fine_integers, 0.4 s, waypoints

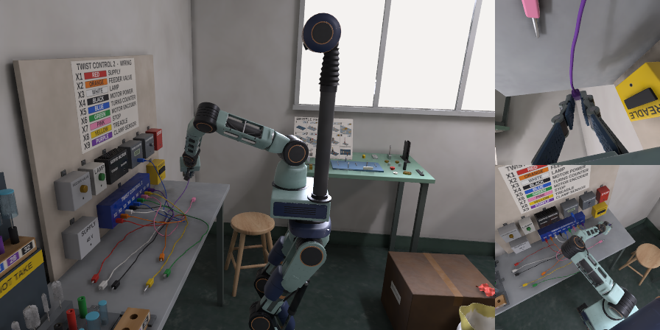R 563 -353 99, 27 -72 -64, 94 35 1, 15. Base. Camera 44 1430 744, 11 -95 -30, -99 -12 2
56291,-35301,9907,13393,19256,-6170,1475,0,0,0

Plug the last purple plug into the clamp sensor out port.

54449,-32554,21462,8592,21315,-3920,0,10,2,2
